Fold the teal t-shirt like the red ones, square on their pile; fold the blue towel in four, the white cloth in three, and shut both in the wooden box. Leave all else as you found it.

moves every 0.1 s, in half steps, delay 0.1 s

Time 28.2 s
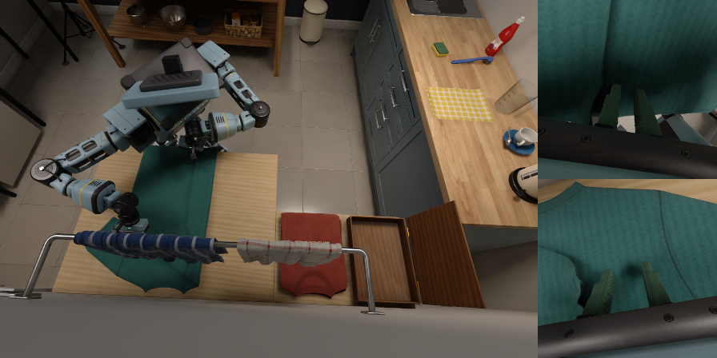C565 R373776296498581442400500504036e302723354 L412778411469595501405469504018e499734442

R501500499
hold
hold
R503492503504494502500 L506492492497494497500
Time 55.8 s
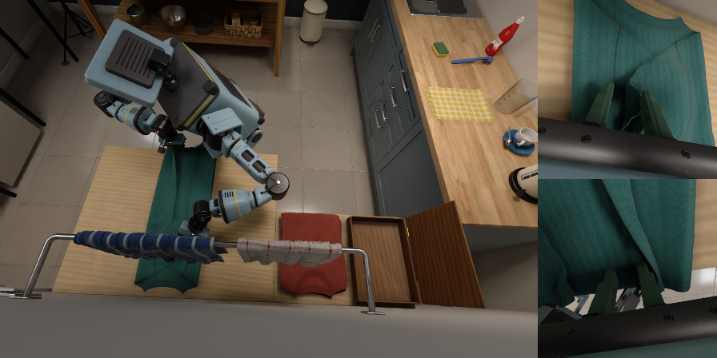C565 R400779415509600499400509504027e327733449 L426774293462576447407471524036e520731349

R522498491499500484497 L525504501501486480500
R522498491499500484500 L533504500500486479500
R523496490498500486497e503510500 L538504500500486479500e496502496
R523496490499500487500 L542502502499486482500
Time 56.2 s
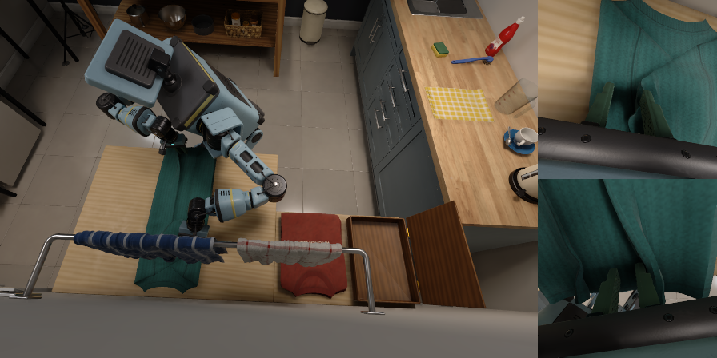C565 R405779413520598499402520504021e327737449 L431775293479581445402485515036e517730346

R523496490499500487500 L547498504499488484500
R520498490501500489500 L549496504501490486500
R515498492500500492500 L544492504501492489500
R510498496 L527494503499496493500
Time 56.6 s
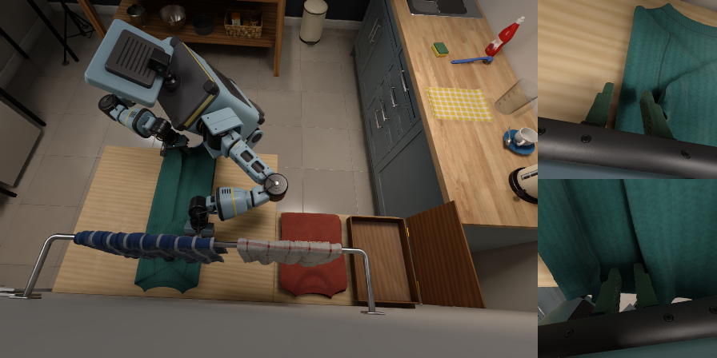C565 R410778411529596499404529504018e328739449 L441775294494582443400497506036e519730347

R504498499499500499497
hold
hold
hold
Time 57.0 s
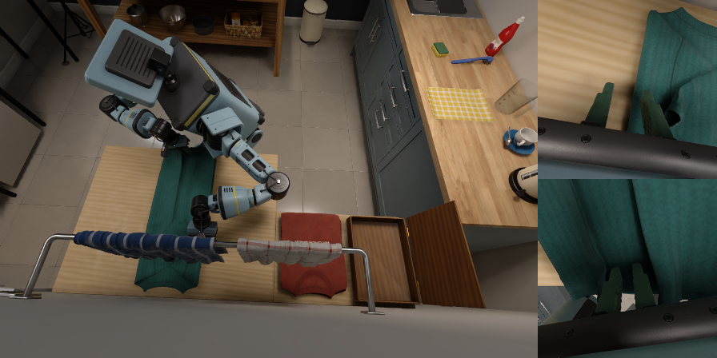C565 R411778411531595498405531504015e328740449 L444774294498582443400500504036e520730349

hold
R489492499497502503503 L484490506500504500500
R478484496495506507505 L467480514500508500503
R471478494494510508500 L457472521501512501500
R466476493492512510504 L452468522503514500500
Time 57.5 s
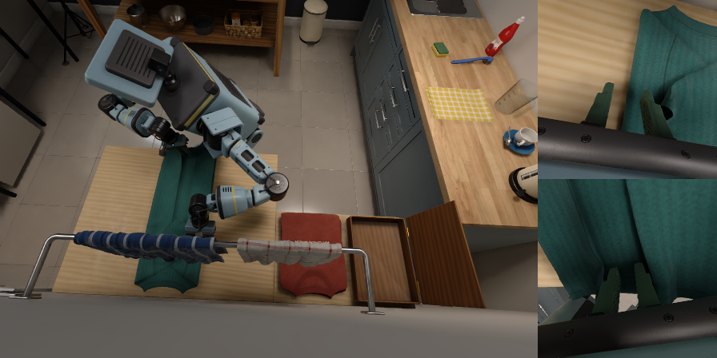C565 R409776410529596496404529505020e327738450 L441772296496582443400500507038e518729347

R464474493491512511500 L448468526501514499500
R461472492492512512503 L442468528500516500500
R456474494492514512500 L439472531501518501500
R454478493491516514503 L437478535503518500503
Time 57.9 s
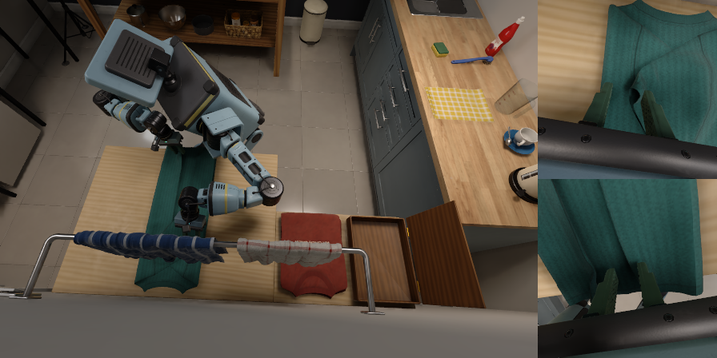C565 R401771409520597488403522512027e324732452 L430765301490582444402500518039e512728341

R451484493489516512500 L433486539501518501500
R448490493489518512500 L431494543500520500500
R444492494489520512500 L427498547499520501500
R443494497488520511504 L424500550500520503500
